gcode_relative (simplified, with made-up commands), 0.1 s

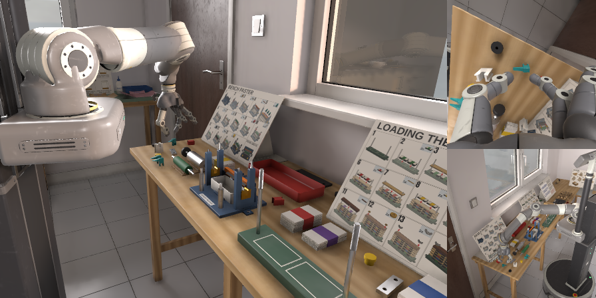R 318 685 77, 3 3 -100, 77 63 5, 32, tips 0 -28 176, 30 122 160, 0 27 178, -30 124 157. Base. Camera 236 -723 463, 21 92 -32, 98 -22 2

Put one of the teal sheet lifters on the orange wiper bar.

G91 G1 X0.0 Y0.0 Z0.0 A0.0 B0.0 C0.0 S54.3
